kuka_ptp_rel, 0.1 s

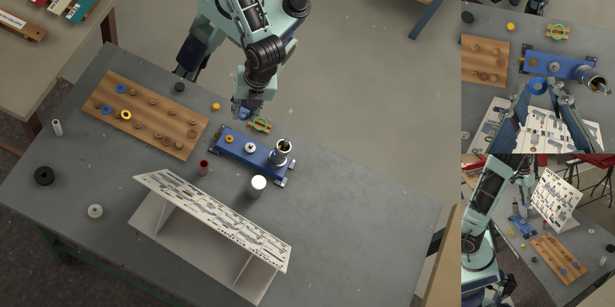R joints 21 31 80 113 -34 66 32, 335 266 233, 0 -2 -100, -65 76 -1, 31. Torso joints 354. Base. Camera 978 559 1495, -38 -18 -91, -64 75 12

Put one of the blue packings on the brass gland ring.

PTP_REL {A1 -5.25, A2 0.92, A3 -1.84, A4 -2.37, A5 -0.37, A6 0.99, A7 2.61}
GRIP(22.2)
